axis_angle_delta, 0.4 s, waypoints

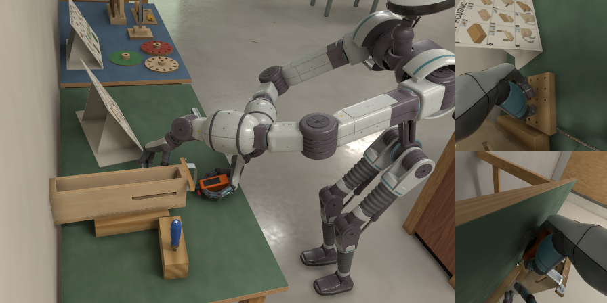R 799 150 831, 97 3 -26, -11 94 -31, 35, tips 21 32 153, 29 88 155, 6 88 153. L 995 103 852, 22 38 -90, -66 74 15, 19, tips 21 -39 153, 30 -78 154, 6 -78 154. Base. Camera 1087 1302 1888, -23 -77 -60, -97 20 13

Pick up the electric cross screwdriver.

right position: 0.1 -0.1 0.0; rotation: -0.11 0.95 -0.28 0.5; gripper: 2.1; thumb: 0.3 3.7 -1.4; index: 0.0 -2.6 -0.8; middle: 0.0 -1.3 -0.3
left position: -0.1 0.0 -1.2; rotation: 0.54 0.83 -0.12 0.9; gripper: 2.4; thumb: 0.0 -0.1 0.0; index: 0.1 -1.0 0.2
base: 0.0 0.0 0.0
